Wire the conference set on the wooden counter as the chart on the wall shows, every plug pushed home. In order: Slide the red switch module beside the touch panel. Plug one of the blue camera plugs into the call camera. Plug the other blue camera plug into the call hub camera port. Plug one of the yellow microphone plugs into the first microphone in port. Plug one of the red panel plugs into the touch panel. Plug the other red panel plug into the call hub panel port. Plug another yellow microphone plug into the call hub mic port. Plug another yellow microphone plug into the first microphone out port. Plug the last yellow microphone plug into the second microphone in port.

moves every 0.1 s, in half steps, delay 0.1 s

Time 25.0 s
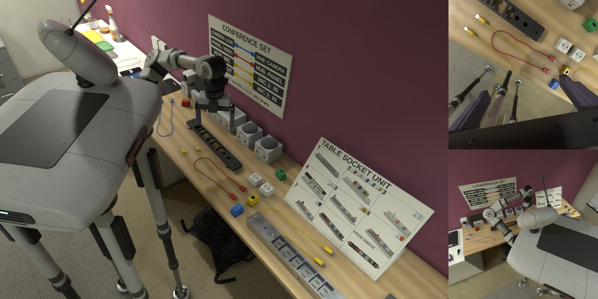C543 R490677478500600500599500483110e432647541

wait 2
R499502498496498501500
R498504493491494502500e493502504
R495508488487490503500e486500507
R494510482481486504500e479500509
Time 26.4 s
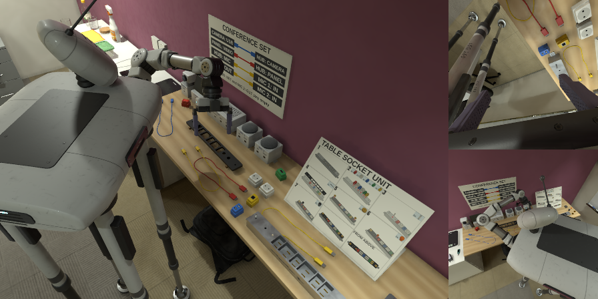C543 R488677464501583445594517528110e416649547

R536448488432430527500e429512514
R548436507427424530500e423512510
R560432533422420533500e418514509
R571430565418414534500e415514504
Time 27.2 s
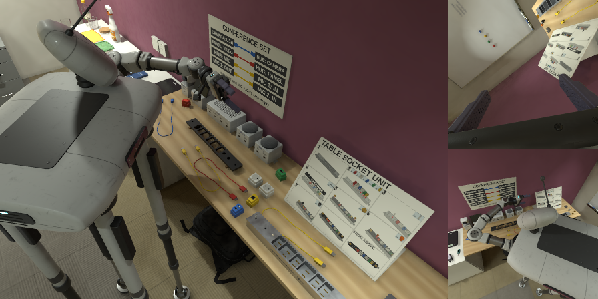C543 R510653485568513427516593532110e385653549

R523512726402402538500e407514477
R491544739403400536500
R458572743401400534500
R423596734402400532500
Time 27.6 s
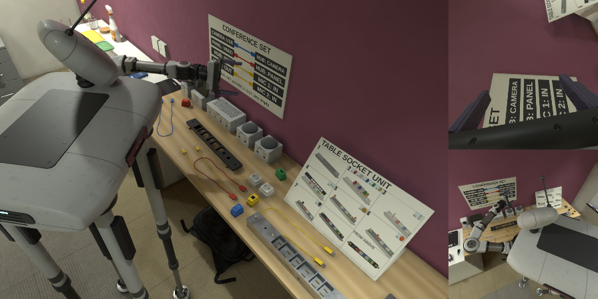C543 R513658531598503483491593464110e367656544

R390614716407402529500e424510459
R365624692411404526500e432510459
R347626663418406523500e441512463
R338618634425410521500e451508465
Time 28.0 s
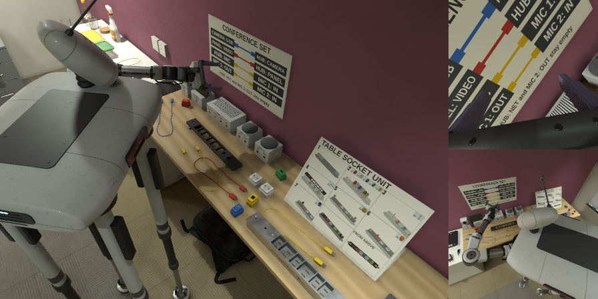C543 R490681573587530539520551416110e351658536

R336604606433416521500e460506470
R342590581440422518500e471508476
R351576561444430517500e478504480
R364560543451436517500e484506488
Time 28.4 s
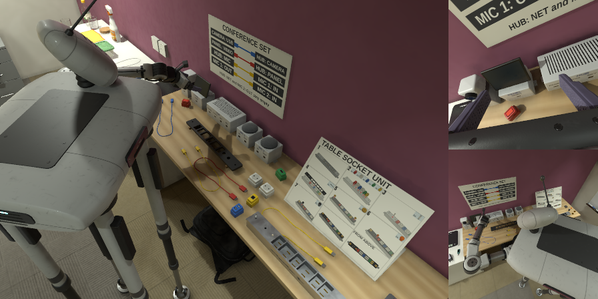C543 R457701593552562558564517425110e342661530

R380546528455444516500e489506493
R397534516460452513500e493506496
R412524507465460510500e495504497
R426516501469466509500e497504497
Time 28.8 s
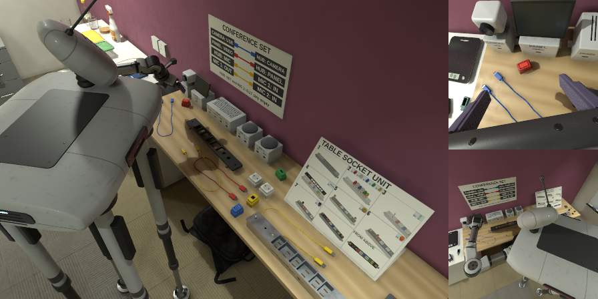C543 R434711598525583549587503450110e338663527

R439512496473474508500e498504500
R450508494478478507500e500502500
R462504495482484506500e500504502
R474504496486488505500
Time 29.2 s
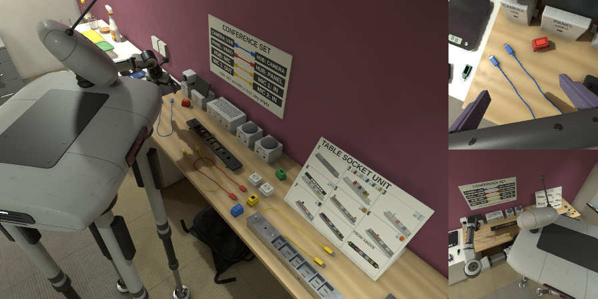C543 R421713597513592537594500467110e337664527

R486502497
R492502498498498501500
hold
hold
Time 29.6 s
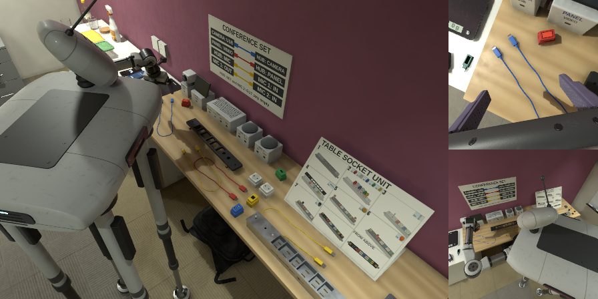C543 R419714596510594533595500470110e337664527

R502500500
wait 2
R510506509500500500460
R524514518500500500460
R545526534500500500460
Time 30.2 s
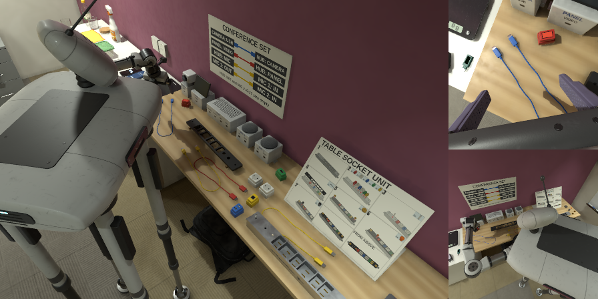C543 R419714597510594533595500470110e338664527

R561536544
R574544553500500500462e567516562
R577550556e574520561
R572548552e571524554
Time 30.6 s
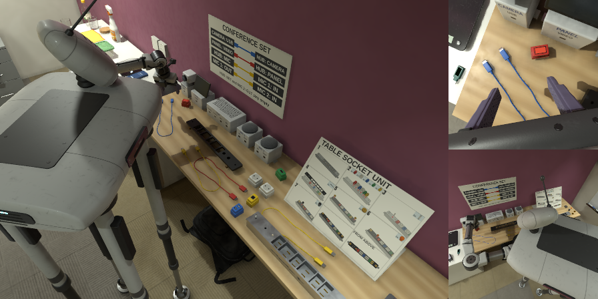C543 R431721605510594532595500470070e348667538

R559542543e561526544
R542530531e544518529
R528520519
R514510510
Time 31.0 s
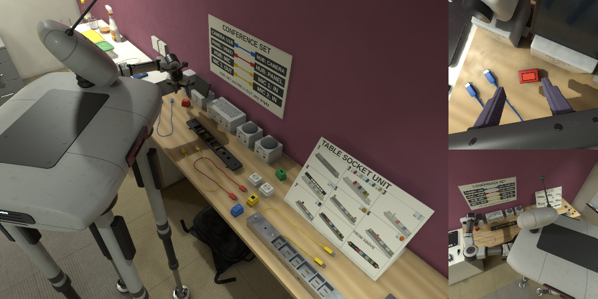C543 R443729614510594532595500470058e360672547

hold
R500500502
hold
R500502500
R502514500500506500500
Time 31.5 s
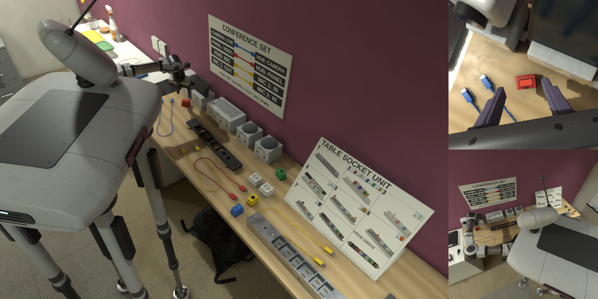C543 R445730616510594532595500470058e362673548

R503530503500510500500
R505546503500510500500
R505554503500508500500
R504548501e501520504
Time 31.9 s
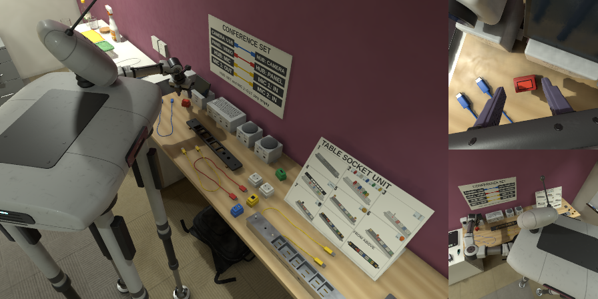C543 R445736616512594532594500465058e362676549

R500534500
R500516500
hold
hold
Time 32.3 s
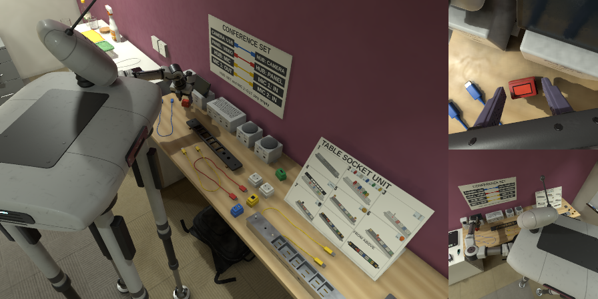C543 R446743616512594532593500464058e362679550

R500500500500500500460
R500500500500500500460
R500500500500500500460
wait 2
R500500500500500500460
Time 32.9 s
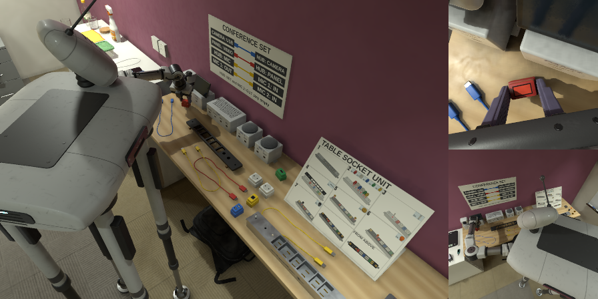C543 R446743616512594532593500464039e362680550

R500500500500500500490
R500500500500500500490
R500500500500500500490
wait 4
R496494499
R492488500500498500500
R484490500500492500500
R478498499500488500500
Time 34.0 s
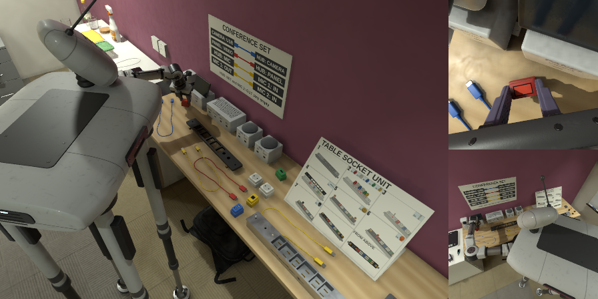C543 R445742616512594532593500464038e361679549

R482506498500490500500
R490510498
R498508500
hold
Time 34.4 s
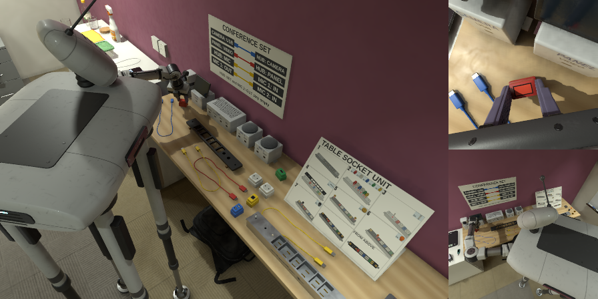C543 R442743616510594532595500470038e359679548

hold
hold
R500500500500500500516
hold
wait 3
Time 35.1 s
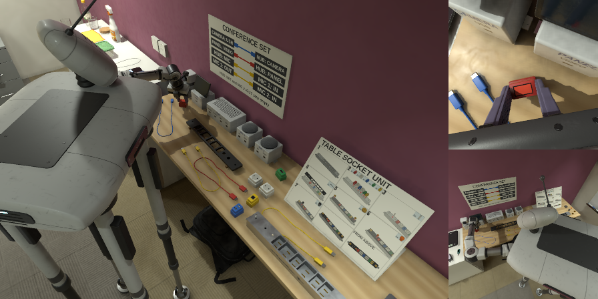C543 R442743616510594532595500470043e359679548

hold
R500492500
R500478500
R500458500e503474497
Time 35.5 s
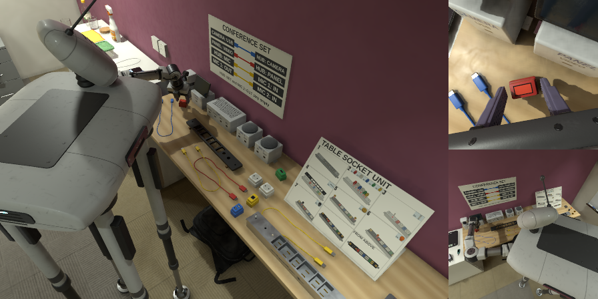C543 R442742616510594532595500470054e359679548

R500438502500498500500e503466495
R493432504500492500475e502464492
R484446508500484500500e503470495
R467474517500472500500e498478493
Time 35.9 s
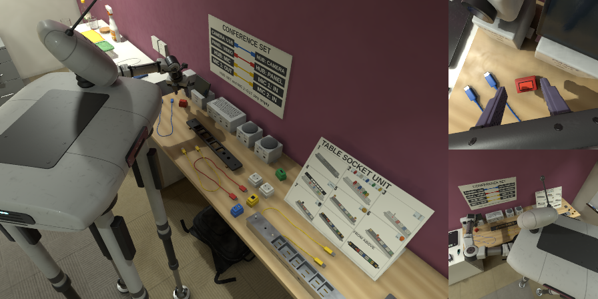C543 R441730617509594533596500473054e360673547

R446504528500460500500
R434528535500456500500
R434540533500462500500
R448538527500474500500
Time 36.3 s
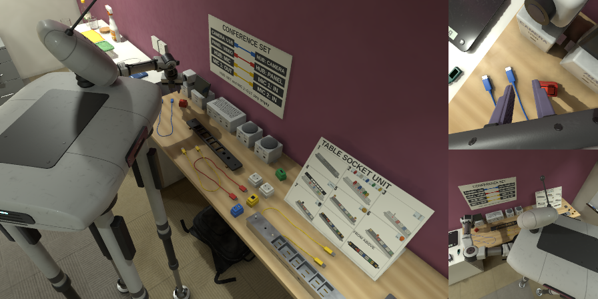C543 R430732622501594534600500499029e358672546

R463530518500486502500
R479518511502494500500e498502500
R490508506502498500500
hold
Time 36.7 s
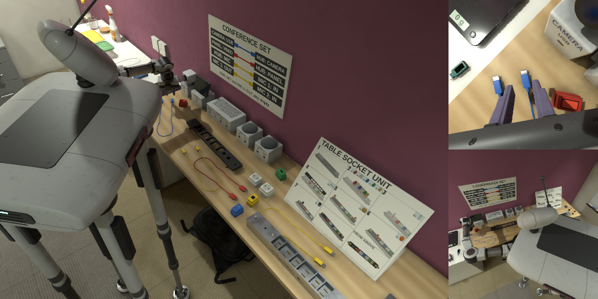C543 R423737626497594534600500509029e357675546

hold
R504516501
R507532504
R507546504
R505548503
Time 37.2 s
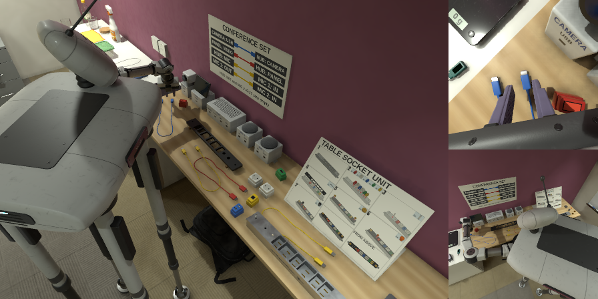C543 R424740626497594534600500509029e357676547

R502542500
R502528500
R500514500
hold
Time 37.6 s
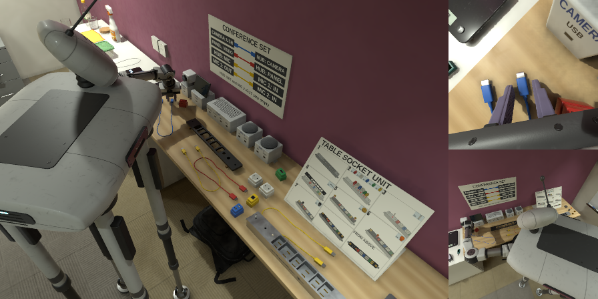C543 R424748627497594534600500509029e358681548

hold
R500500500498500500471
Re502494500
hold
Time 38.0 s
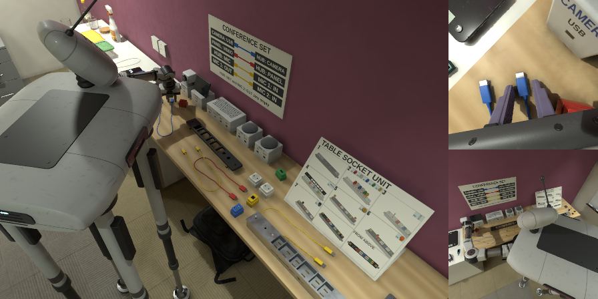C543 R424749626497594534600500509029e358681548

hold
hold
hold
hold
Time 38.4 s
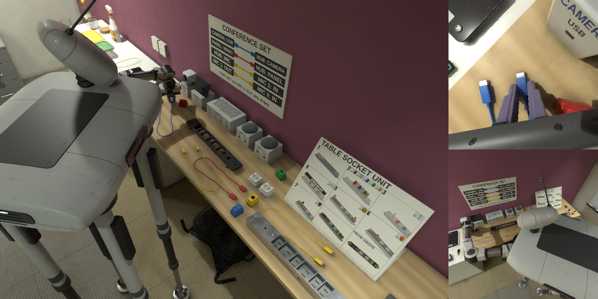C543 R424749626497594534600500509015e358680548

hold
R500486500
R501472502
R501464502500502500500
R501468502500508500500
R501470502500520500500
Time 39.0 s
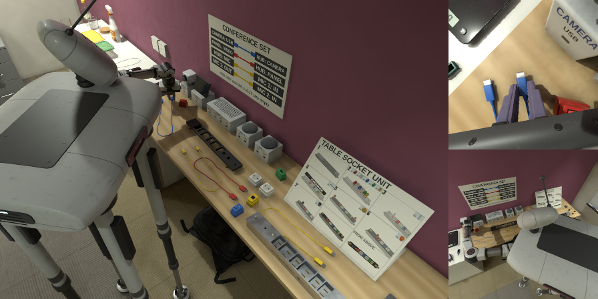C543 R424745627497594533600500509015e358679548

R501472502500534500500e486492490
R501472502500546498500e479494487
R501472504500554498500e480500489
R501474506500558500500
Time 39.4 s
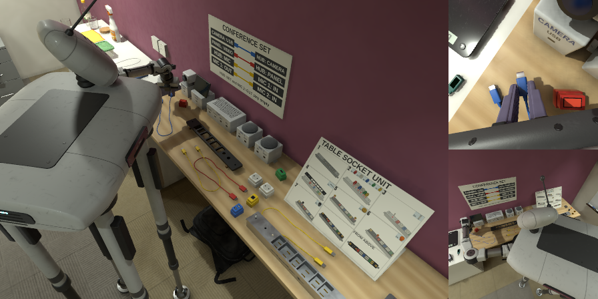C543 R425739627505594534599500487015e355677546

R502478509500558500500
R505488514500558500500
R506498518500558500500
R510510517500556500500e514526512
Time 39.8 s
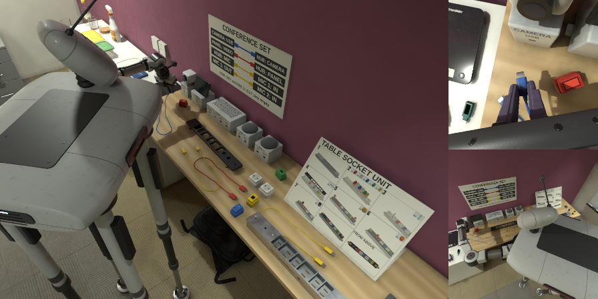C543 R425734629518594529586500449015e353680545

R511518515500550500500e519524515
R513520515500536498500e521522515
R515520514500522498500
R513522513502510500500
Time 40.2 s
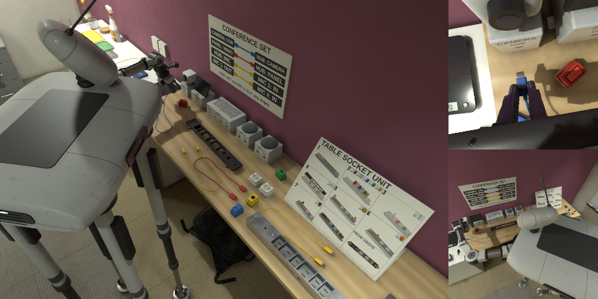C543 R427737632527594521564499423015e356686548

R514520512
R508514508
R503504503500500500500
hold
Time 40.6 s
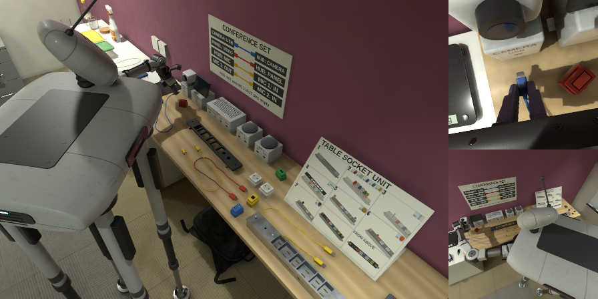C543 R430741635528594521560500420015e359688549

hold
R505502503
R513504505
R518506509
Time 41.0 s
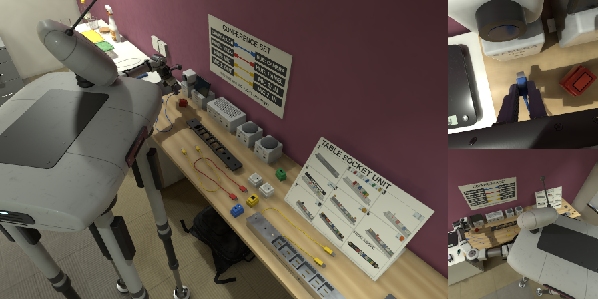C543 R430741635528594521560500420015e360688550

R518504511
R516504510
R515502508
R511500507
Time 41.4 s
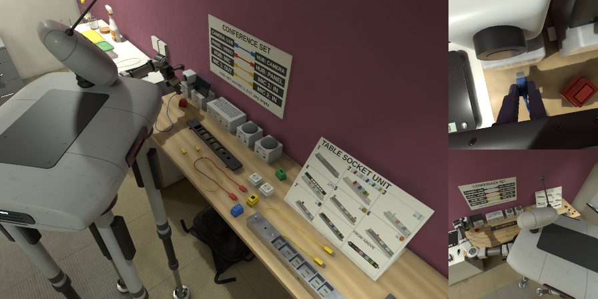C543 R434742637528594520560500420015e364689551

R511500507
R511500507
R510500509
R510500509
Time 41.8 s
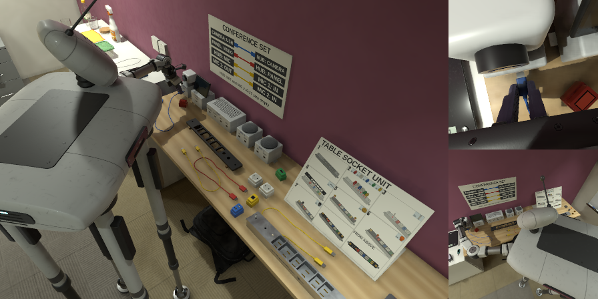C543 R436742638528594520560500420015e366689553

R512500509
R518500512
R521500515
hold
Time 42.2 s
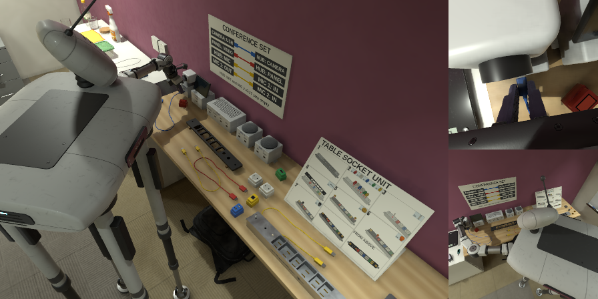C543 R437742639527594519560500420015e369689554

hold
R507500506
R503500503
R504500501
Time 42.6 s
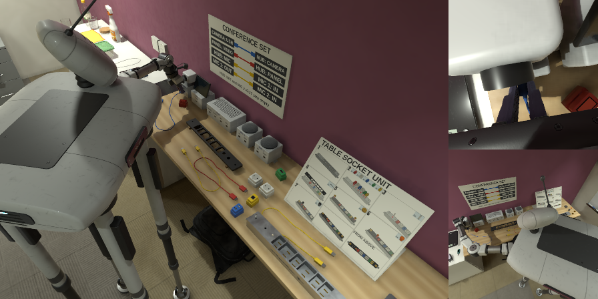C543 R438742640527594519560499420015e370689554

hold
hold
R504498501500500498513
hold
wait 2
